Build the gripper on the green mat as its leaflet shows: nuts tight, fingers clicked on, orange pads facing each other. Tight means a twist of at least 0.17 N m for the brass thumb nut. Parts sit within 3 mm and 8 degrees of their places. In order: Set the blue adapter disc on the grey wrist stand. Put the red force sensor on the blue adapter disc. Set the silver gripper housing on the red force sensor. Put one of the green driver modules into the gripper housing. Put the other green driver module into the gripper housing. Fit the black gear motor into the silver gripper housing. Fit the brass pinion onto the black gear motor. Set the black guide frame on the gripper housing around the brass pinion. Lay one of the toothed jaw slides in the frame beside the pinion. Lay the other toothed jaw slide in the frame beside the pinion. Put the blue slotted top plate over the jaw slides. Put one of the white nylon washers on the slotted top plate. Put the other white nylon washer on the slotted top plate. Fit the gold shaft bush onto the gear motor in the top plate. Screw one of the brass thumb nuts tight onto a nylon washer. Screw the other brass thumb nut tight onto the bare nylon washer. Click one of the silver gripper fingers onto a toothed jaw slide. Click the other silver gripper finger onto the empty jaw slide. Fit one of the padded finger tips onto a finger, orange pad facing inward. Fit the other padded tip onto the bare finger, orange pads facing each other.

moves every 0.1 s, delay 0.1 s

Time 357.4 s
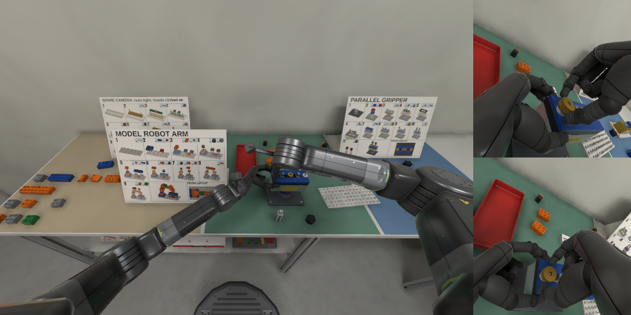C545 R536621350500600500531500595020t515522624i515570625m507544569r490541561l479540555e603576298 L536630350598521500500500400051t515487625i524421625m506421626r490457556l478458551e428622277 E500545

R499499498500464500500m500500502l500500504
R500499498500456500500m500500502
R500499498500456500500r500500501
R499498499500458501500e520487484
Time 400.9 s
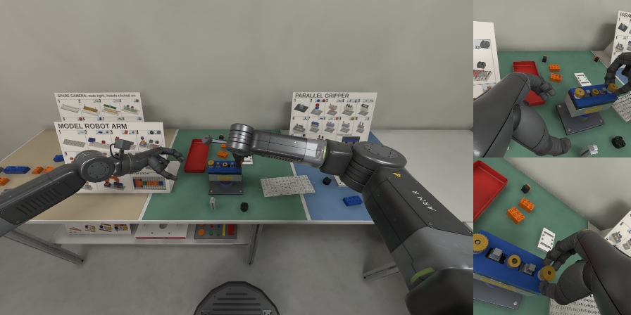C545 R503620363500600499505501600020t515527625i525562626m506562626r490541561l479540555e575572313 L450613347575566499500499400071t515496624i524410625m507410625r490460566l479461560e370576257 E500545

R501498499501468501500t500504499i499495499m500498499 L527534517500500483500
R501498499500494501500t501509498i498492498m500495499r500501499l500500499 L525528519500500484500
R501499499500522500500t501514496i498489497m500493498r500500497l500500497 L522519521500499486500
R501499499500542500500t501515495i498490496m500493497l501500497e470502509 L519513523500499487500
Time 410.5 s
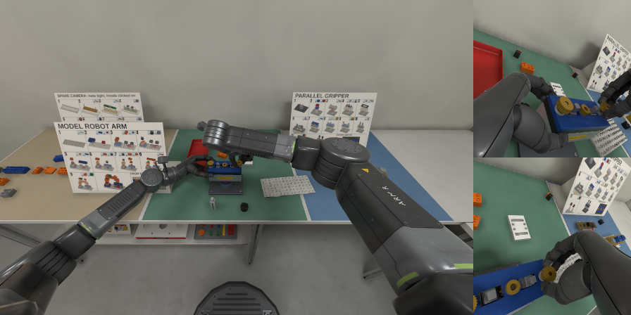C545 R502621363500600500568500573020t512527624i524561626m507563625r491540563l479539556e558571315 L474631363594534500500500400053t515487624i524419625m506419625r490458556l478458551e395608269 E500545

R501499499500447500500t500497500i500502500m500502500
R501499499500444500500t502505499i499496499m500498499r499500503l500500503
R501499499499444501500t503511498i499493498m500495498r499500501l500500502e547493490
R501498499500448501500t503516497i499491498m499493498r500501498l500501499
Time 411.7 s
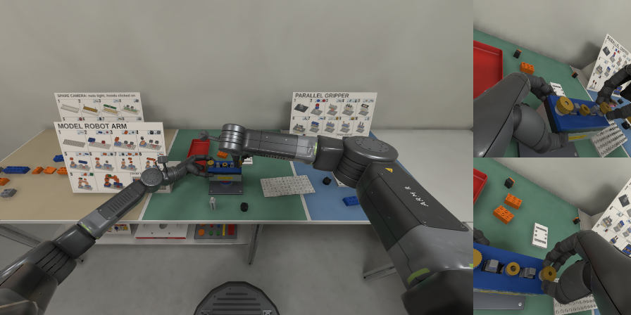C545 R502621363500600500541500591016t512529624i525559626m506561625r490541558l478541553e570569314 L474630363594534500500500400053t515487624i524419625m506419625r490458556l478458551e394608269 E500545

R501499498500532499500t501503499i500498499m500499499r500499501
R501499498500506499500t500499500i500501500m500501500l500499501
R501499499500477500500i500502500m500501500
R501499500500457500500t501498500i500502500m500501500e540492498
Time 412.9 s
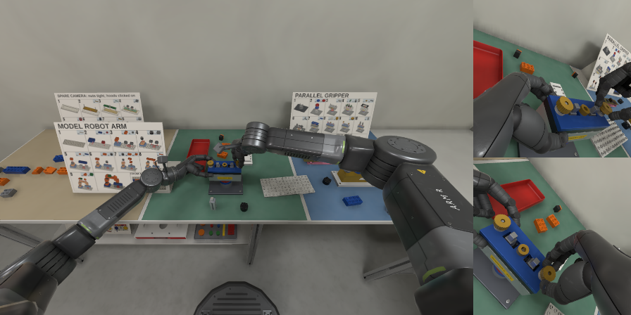C545 R502621363500600500473500596018t514528624i524560626m506562624r490540565l479539559e584566311 L474630363594534500500500400053t515487624i524419625m506419625r490458556l478458551e394608269 E500545

R501498499500553500500t501510498i498492498m500497500r500500497
R501498500500555499500t502510498m500497499r500500497l501501498
R501498500500556499500t503512497i498492497m500496498l500500498
R500498499501552499500t502508498i499495498m500498499
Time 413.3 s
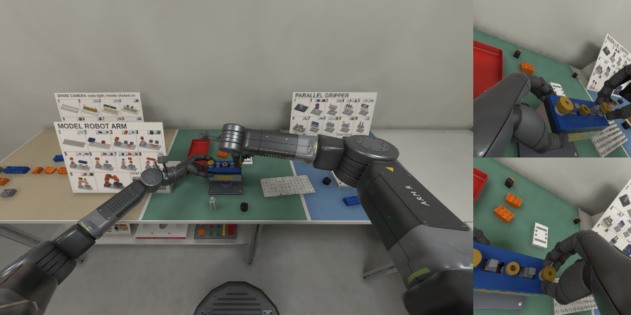C545 R502621363500600499541501591017t513528624i524560626m506562625r490540561l479540555e570568314 L474630363594534500500500400053t515487624i524419625m506419625r490458556l478458551e394608269 E500545

R500498498501532499500t501503499i500499499m500499500r500500501l500500501
R501498498500507500500t500499500i500501501m500501501e492498501
R501499499500478500500i500501500m500501500
R501499500500457500500t500498500i500502500m500502500
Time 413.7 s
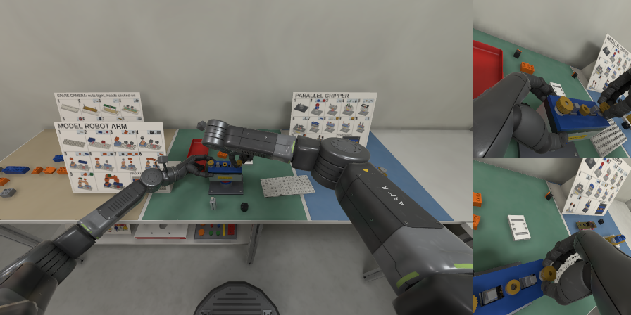C545 R503621363500600500569500573020t512527624i525562626m506563625r491540561l479540556e558571315 L474630363594534500500500400053t515487624i524419625m506419625r490458556l478458551e395608269 E500545

R501499499500446500500t500498500i500503500m500503500e549491495
R502499499500444501500t502502500i499494499m500501500r499500504l500499504
R501499498499444501500t502502500i499492499
R501499499500448501500e538495490
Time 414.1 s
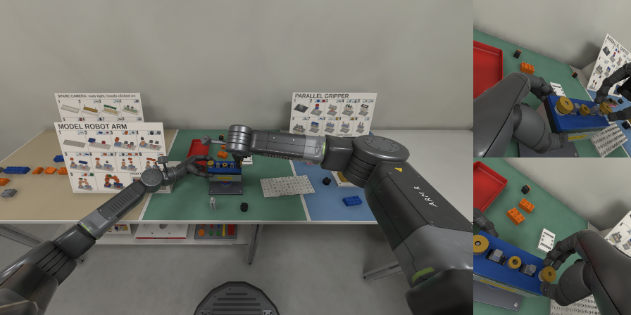C545 R502621363500600500505500600022t514526624i524561626m506565625r490540564l479539558e574568313 L474631363594534500500500400053t515487624i524419625m506419625r490458556l478458551e394608269 E500545

R501498499501468501500t501505499i499497499m500499500r500500501
R501499499501493501500t501511498i499495498m500496499r500500499l500501498
R501499498500522500500t500517496i498493497m500494498r500500497l501500497
R500499499499542500500i498491497l501500497 Lt499485498i500507500m500508498r500499500
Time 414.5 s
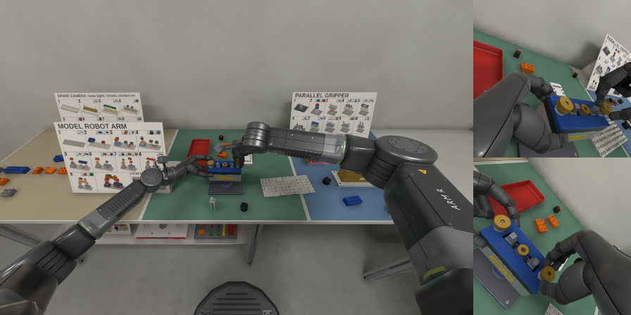C545 R502621363500600500473500596019t515528624i524560626m506563625r490540565l478539559e584566311 L474630363594534500500500400053t515487624i524419625m506419625r490458556l478458551e394608269 E500545

R500499499500553500500t501515496i498489496m500495498r500500497l501501497e456505511
R501499500500556500500t503513497r500500497l501501497
R501499499501556499500t504514496
R501499499500553499500t504515496r500501497l500500498e450506503
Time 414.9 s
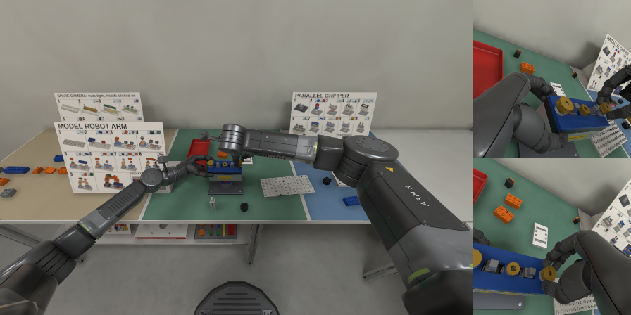C545 R502621363499600500541500591017t512529624i525559626m506562624r490540561l479540555e570569314 L474630363594534500500500400053t515487624i524419625m506419625r490457556l478458551e394608269 E500545

R501499498500535499500i498491497l500500498
R501498499500515500500r500501497l500500498
R501499499t505512497i498492498m499496499l500501498
Rt505510498i498493498m500497499r500501498
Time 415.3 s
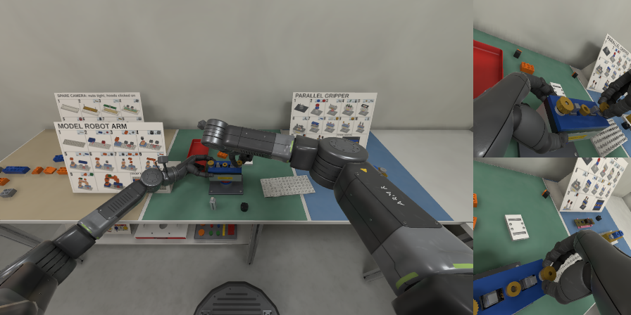C545 R503621363500600500574500567017t512529624i525559626m506562624r490541558l479540552e557570315 L474631363594534500500500400053t515487624i524419625m506419625r490457556l478458551e395608269 E500545

hold
R500499499500498500500t502505499i499496499m500499500
R500499499500496500500t499500500i500499500m499500500r500499501l500499501
R501499499500484500500t499499500i500501500m500501500
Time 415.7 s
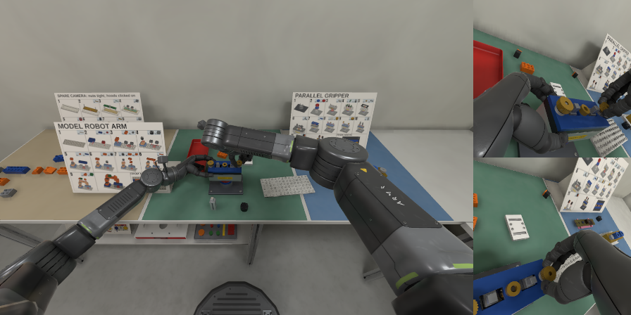C545 R502621363500600500573500568018t513528624i525560626m506562625r490542557l478541551e557570315 L474631363594534500500500400053t515487624i524419625m506419625r490457556l478458551e394608269 E500545

R501499499500465500500t500499500i500501500m500502500
R502499499500450500500t500498500i500502500m501502500e546492497
R502499499500445500500t500498500i500503500m500503500
R502499499500445501500t502503500i499491499m500496501r500500508l501499507
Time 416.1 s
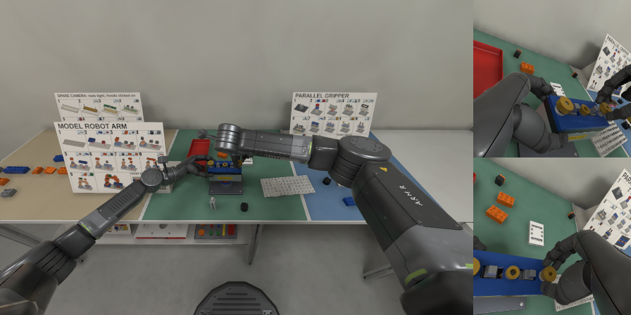C545 R502621363501600500532500595022t512526625i525562626m506565625r490540558l478540552e567569314 L474631363594534500500500400053t515487624i524419625m506419625r490457556l478458551e394608269 E500545

R501499499500445501500i499491499m500496501e544494489
R501498499500457501500t502503500i499493499m500495500
R501498499500479501500i499498498m500494499
R501499499500508501500m500494499
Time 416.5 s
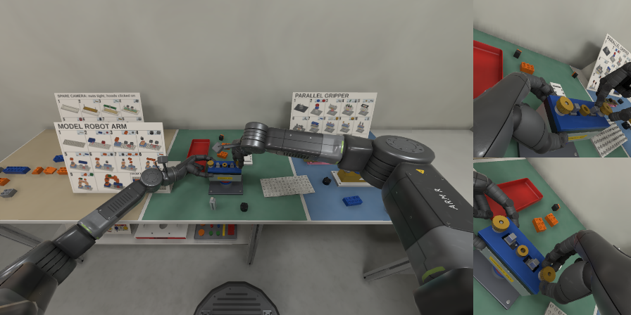C545 R502621363500600500469500595019t515526625i525559627m506561626r490540565l479539559e583566311 L474631363594534500500500400053t515487624i524419625m506419625r490457556l478458551e394608269 E500545

R501499499500534500500t500507498i498493498m500499499
R501499498500549500500t501513497i498490498m500497498r500500498l500500498e463504510
R500499498500555500500t501515496i498489497m499496497r500500497
R501499499501556500500t502515496m499493497l501500497
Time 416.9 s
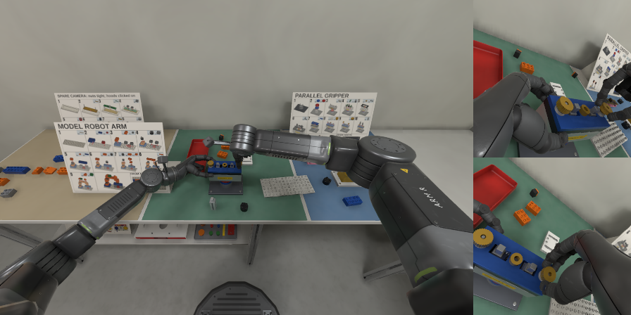C545 R502621363499600500514501599018t514527625i525558627m507561626r490541565l479539558e577568313 L474631363594534500500500400053t515487624i524419625m506419625r490457556l478458551e394608269 E500545

R501499499500556499500t503517496i498489497r500500497e447507505
R501499498500543499500t502508499i499495499m500497499r500500499l500500499 Lt501485498
R500498498500521499500t501500500i500501500m501500500r500500501l499500501
R500499499500492500500t501499500i499502500m501501500
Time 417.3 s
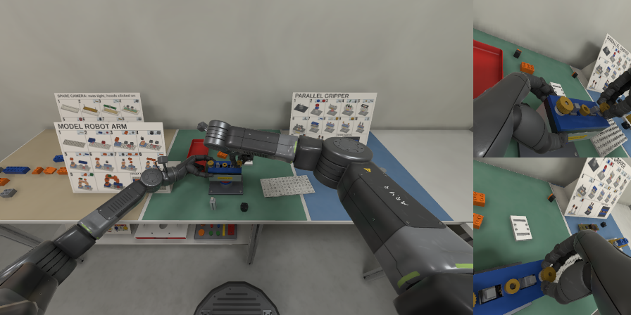C545 R503621363500600500571500571017t513527625i525558627m506561626r490540562l479539556e559570315 L474631363594534500500500400053t515487624i524419625m506419625r490457556l478458551e395608269 E500545

R501499499500467500500t501498500i499502500m500501500
R502499499500451500500t501497500i499502500m500502500r500500501e545492497
R501499499500445500500t500497500i500502500m500503500
R501499498500444500500t501509499i499494498m500499499r500500503l501500502
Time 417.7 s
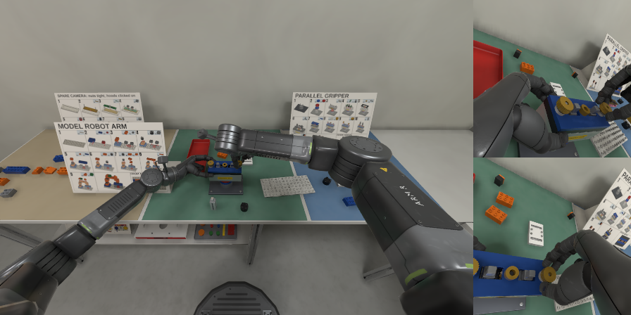C545 R502621363500600500532500595023t514524625i524561627m506563626r490540564l478539557e568569314 L474631363594534500500500400053t515487624i524419625m506419625r490457556l478458551e394608269 E500545

R501499499500445501500t501509500i499494499m500499500e544493489
R501498499500457501500i499495499m500499500
R501498499500480501500t501505499i499494498m500498499
R501499499500508501500t501510497i498491497m500496498r500500498l500500498
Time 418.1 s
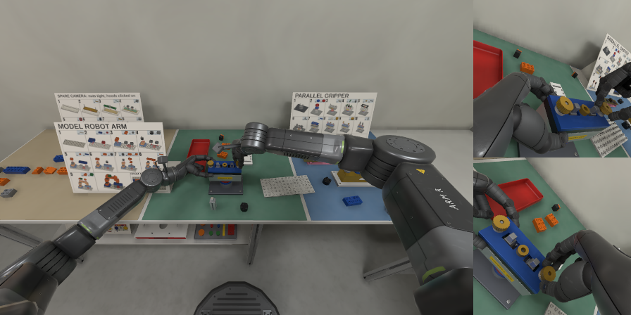C545 R502621363500600500469500595019t514528626i524561627m506563626r490540566l479539559e583566311 L474631363594534500500500400053t515487624i524419625m506419625r490457556l478458551e394608269 E500545

R501499500500534500500t501515495i498488496m499494497r500500497
R501499500500549500500t501516495l501500497e463505510
R501499500500556500500r500500497l501501497
R501498499500556500500t504515495r500500497
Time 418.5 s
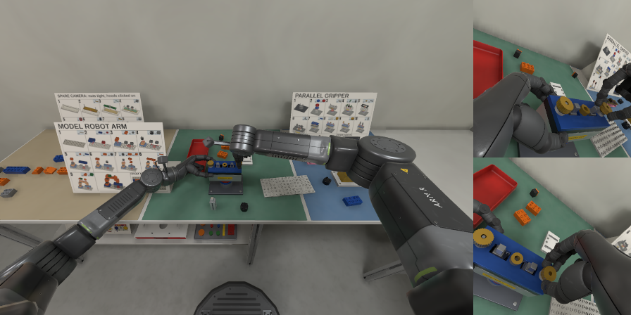C545 R502621363500600500514500599016t512529624i525559626m506561624r490540563l479539557e577568313 L474631363594534500500500400053t515487624i524419625m506419625r490457556l478458551e394608269 E500545

R501498499500556499500l500500498e447507505
R501498498500543499500t502508498i498495498m500498499r500500499
R501498498500520499500t500500501i500501500m501500500r500500502l500500501
R501499499500492500500t500499500m500501500r500500502
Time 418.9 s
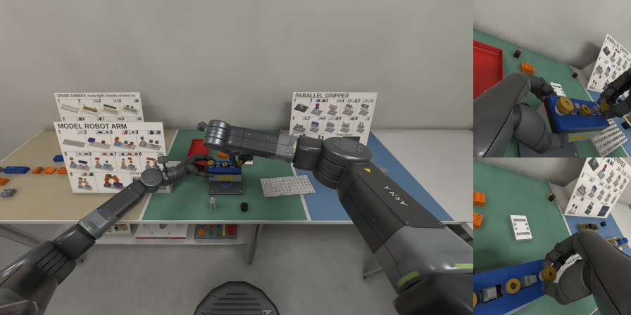C545 R503621363500600500571500570017t512528624i525559626m506562624r491540561l479539554e559570315 L474631363594534500500500400053t515487624i524419625m506419625r490457556l478458551e395608269 E500545

R501499499500466500500t500498500i500501500m500501500
R501499499500451500500t500498500i500502500m499502500e545491497
R501499499500445500500t500498500i500503500m500503500
R501499499500444500500t503503500i499496499m501497501r499500503l500499504
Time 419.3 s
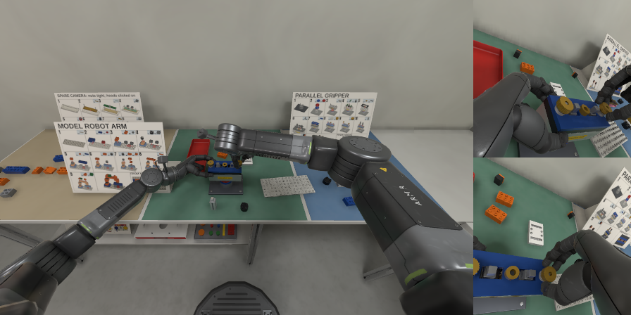C545 R502621363500600500533500594022t512526625i525562626m506564625r491540563l479540556e567569314 L474630363594534500500500400053t515487624i524419625m506419625r490457556l478458551e394608269 E500545

R501499499500444501500m501497501e544493489
R501498499500457501500i499496499m500496501
R501498499501479501500m500495500r500500501
R501499498500508501500m500494499
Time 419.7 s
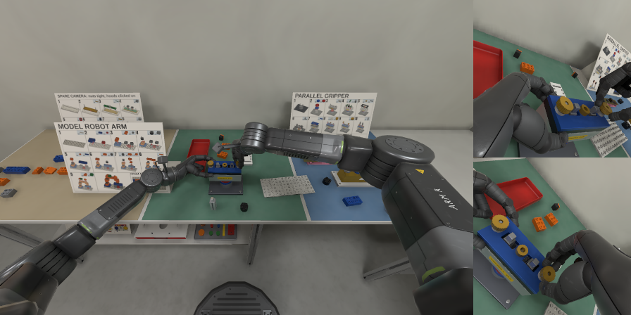C545 R502621363501600500470500595020t515526625i525561626m506561626r490540566l479539560e583566311 L474631363594534500500500400053t515487624i524419625m506419625r490457556l478458551e394608269 E500545

R501499499500533501500t500504499i499496499m500499499
R500499499500549500500t500510498i499494498m500497498r500500499l500500499e463505510
R500499499500555500500t501515496i498492497m499495497r500500497l501500497
R500498499500556500500t502518495i498491497m499493497
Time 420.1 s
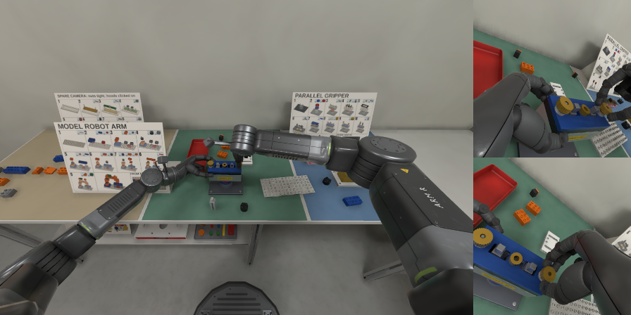C545 R502621363500600500514500599018t514527625i525559626m506560626r490540566l478539559e577568313 L474631363594534500500500400053t515487624i524419625m506419625r490457556l478458551e394608269 E500545

R500498499500556500500r500500497l501501497e448506505
R500498498500544499500t502508499i499496499m500496499r500500499l500501500
R500498498501520499500t500499500i501500500m501500500r500500502l500500502
R501499499500492499500t500498500i500501500m501501500r500500502l500500502
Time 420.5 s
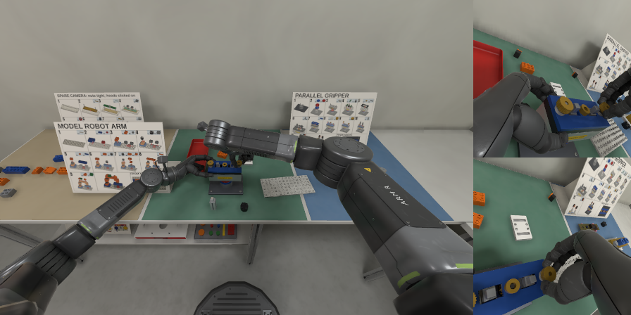C545 R503621363500600500571500570018t513528625i524560626m506561626r490540563l479540557e559570315 L474631363594534500500500400053t515487624i524419625m506419625r490457556l478458551e394608269 E500545

R501499499500467500500t501498500i500501500m500501500l500499501
R501499499500452500500t501497500i499502500m500502500e544492497
R501499499500445500500t500497500i500503500m500503500
R501499499500444500500t501508499i499493499m500498499r500500502l500500501
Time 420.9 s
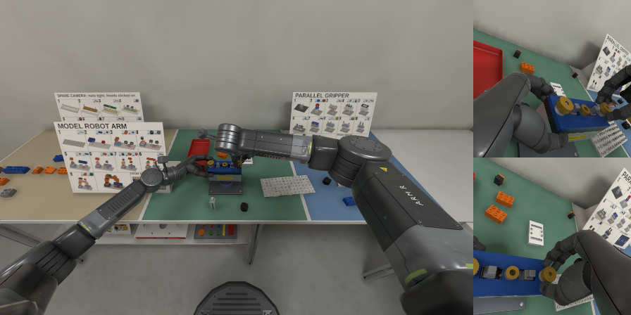C545 R502621363500600500533500594023t514525625i524562626m506563626r490540565l478539558e567569314 L474630363594534500500500400053t515487624i524419625m506419625r490457556l478458551e394608269 E500545

R501499499500444501500t501508499i499493499m500498499e544493489
R501498499500458501500t501507500i499493500m500499500
R502498499500481501500t501505499i499497498m500498499
R501499499500508501500t501510497i498494497m500496498r500500498l501501499
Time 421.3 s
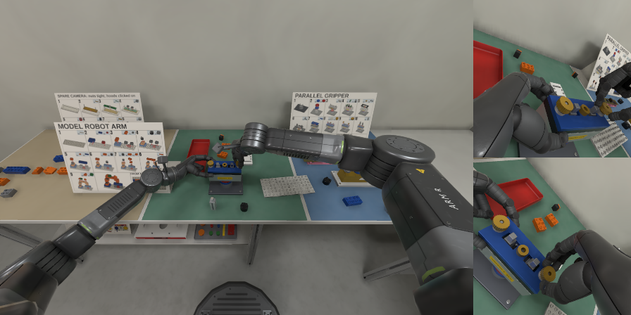C545 R502621363501600500469500595019t515527625i524560627m506563626r490540566l478539559e583566311 L474631363594534500500500400053t515487624i524419625m506419625r490457556l478458551e394608269 E500545

R501500499500533501500t501515495i498491496m500493497r500500497l501501497
R500499499500549500500i498490497
R501498500500556500500r500500497l501500497e452505511
R501498499500556500500r500500497
